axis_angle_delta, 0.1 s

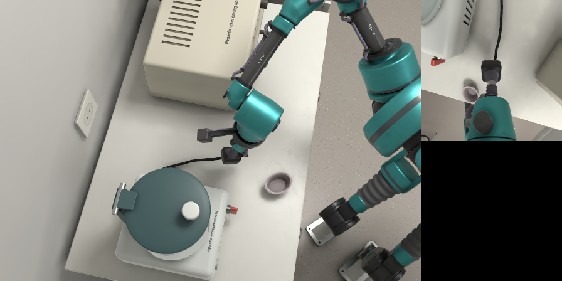R 372 -348 92, 24 -11 -97, -23 -97 5, 0. Camera 608 -105 1037, -21 -29 -93, -81 59 0

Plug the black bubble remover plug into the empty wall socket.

position: 0.5 -0.5 0.3; rotation: -0.56 -0.77 -0.32 1.6
